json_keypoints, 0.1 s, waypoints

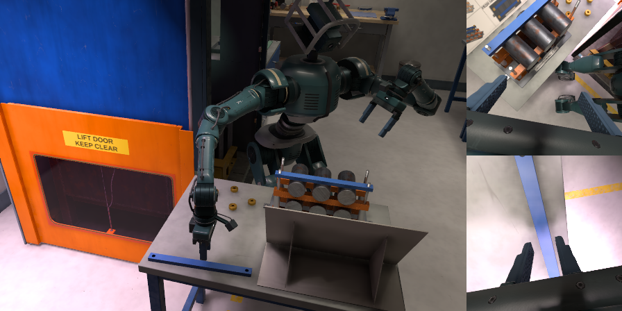R 423 -655 789, -1 0 -100, 78 -62 0, 35. L 366 28 1048, -10 -48 -87, -98 20 0, 110. Base. Camera 1222 -1012 1621, -76 42 -49, 47 88 3
{"right": {"points": [424.2, -655.0, 908.9, 401.9, -638.1, 789.0, 444.6, -672.3, 788.7]}, "left": {"points": [378.4, 85.7, 1152.4, 302.4, 40.6, 1048.5, 429.7, 14.4, 1047.9]}, "base": [0.0, 0.0, 0.000]}

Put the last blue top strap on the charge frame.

{"right": {"points": [415.2, -665.2, 859.4, 392.9, -648.4, 739.4, 436.2, -683.0, 739.3]}, "left": {"points": [379.1, 86.3, 1152.1, 303.0, 41.2, 1048.1, 430.4, 15.0, 1047.6]}, "base": [0.1, 0.3, 0.000]}
